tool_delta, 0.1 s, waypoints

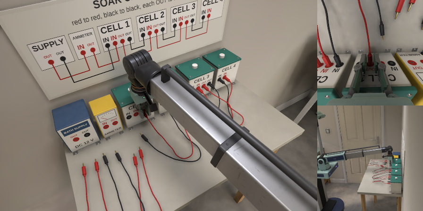R -85 553 504, -2 100 4, -88 0 -47, 18. Base. Camera 629, -4 72 70, 100 6 0

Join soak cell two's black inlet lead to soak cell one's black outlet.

R520511482500499500507 B500500500
